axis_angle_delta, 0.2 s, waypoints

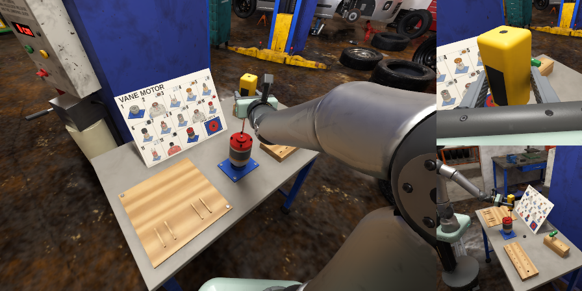R 580 83 310, 97 17 -19, 17 -98 0, 55. Base. Head 2 45. Camera 14 153 645, 70 3 -71, 4 -100 0

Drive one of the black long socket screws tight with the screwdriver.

position: -0.1 0.0 -0.2; rotation: -0.08 1.00 -0.03 0.3; gripper: 4.5
base: 0.0 0.0 0.0
head: -0.1 0.0
